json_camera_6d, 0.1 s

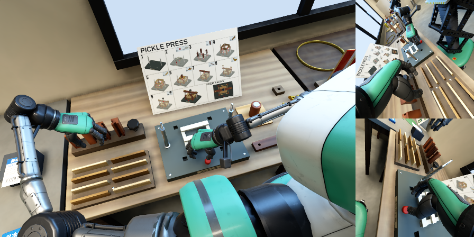R 85 134 794, 9 58 81, -96 -17 23, 33, tips 15 23 125, 24 71 125, 6 71 125, -10 40 66, -21 39 59. L -279 79 716, 9 58 81, -97 24 -7, 41, tips 15 -19 125, 24 -75 125, 7 -75 125, -10 -40 66, -21 -39 59. Base. Camera 796, -10 -58 -81
{"right": {"position": [0.085, 0.134, 0.794], "rotation": [-0.272, 0.799, -0.537, -0.958, -0.171, 0.231], "gripper": 0.033, "thumb": [0.015, 0.023, 0.125], "index": [0.024, 0.071, 0.125], "middle": [0.006, 0.071, 0.125], "ring": [-0.010, 0.040, 0.066], "little": [-0.021, 0.039, 0.059]}, "left": {"position": [-0.279, 0.079, 0.716], "rotation": [0.231, 0.778, -0.584, -0.969, 0.236, -0.068], "gripper": 0.041, "thumb": [0.015, -0.019, 0.125], "index": [0.024, -0.075, 0.125], "middle": [0.007, -0.075, 0.125], "ring": [-0.010, -0.040, 0.066], "little": [-0.021, -0.039, 0.059]}, "base": [0.000, 0.000, 0.000]}

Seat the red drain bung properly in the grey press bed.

{"right": {"position": [0.086, 0.139, 0.800], "rotation": [-0.273, 0.797, -0.539, -0.957, -0.166, 0.239], "gripper": 0.033, "thumb": [0.015, 0.023, 0.125], "index": [0.024, 0.071, 0.125], "middle": [0.006, 0.071, 0.125], "ring": [-0.010, 0.040, 0.066], "little": [-0.021, 0.039, 0.059]}, "left": {"position": [-0.279, 0.079, 0.716], "rotation": [0.230, 0.778, -0.584, -0.969, 0.236, -0.068], "gripper": 0.041, "thumb": [0.015, -0.020, 0.124], "index": [0.024, -0.074, 0.126], "middle": [0.006, -0.074, 0.125], "ring": [-0.010, -0.040, 0.066], "little": [-0.021, -0.039, 0.059]}, "base": [0.000, 0.000, 0.000]}
